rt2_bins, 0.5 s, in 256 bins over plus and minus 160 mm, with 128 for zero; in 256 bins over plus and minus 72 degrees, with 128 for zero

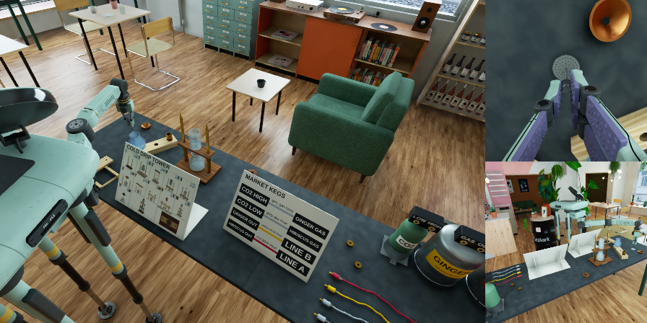R 892 191 97, 0 0 -100, 28 -96 0, 10. Base. Camera -277 -674 1073, 71 10 -69, 19 -98 5

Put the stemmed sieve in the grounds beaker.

0 122 85 168 128 128 119 255 128 128 128
